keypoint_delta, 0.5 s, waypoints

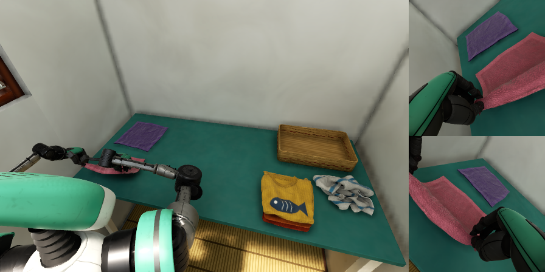R -437 745 679, -10 99 2, -2 -2 100, 0, tips 17 49 120, 23 60 126, 3 57 125, -12 51 122, -28 53 110. L -647 745 729, 1 100 3, -20 3 -98, 0, tips 18 -47 121, 21 -62 127, 3 -52 124, -13 -49 122, -27 -50 110. Base. Camera 1651, -2 62 78, 100 4 0

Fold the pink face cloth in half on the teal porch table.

R533431514500501500501501500t504527483i496474488m501488494r500500500l500499500 L530431503501500493499501494t503468480i498529486m502508495r500499500l500499500 B500500500
